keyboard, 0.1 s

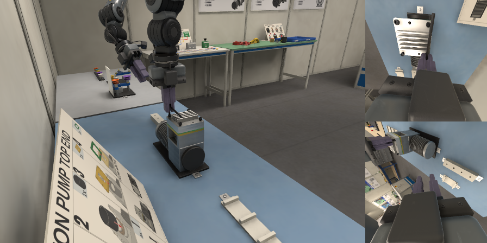R -158 207 880, 53 70 -47, -53 71 47, 20. L -47 244 640, 0 100 0, -94 0 -33, 5. Base. Camera 434, -1 42 91, 100 3 0

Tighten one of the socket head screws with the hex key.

L> q5 x5
